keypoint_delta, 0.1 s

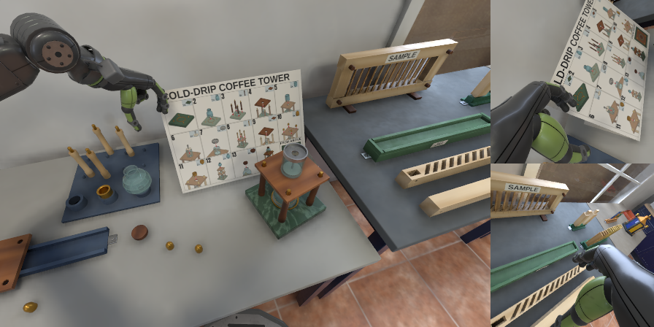R 533 210 409, 0 100 -1, 66 0 75, 96, tips 15 -12 123, 21 106 124, 4 106 125, -13 107 122, -28 104 102. L -227 329 436, 1 100 0, -50 0 -87, 62, tips 15 -8 124, 24 -85 125, 6 -85 125, -10 -41 66, -21 -39 60. Base. Camera 1301, 0 75 66, 100 0 0

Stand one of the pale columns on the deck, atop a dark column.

Rt500500500 L453500527503500494498500506t500500500i500500500m500500500r500500499l500500499 B500500500
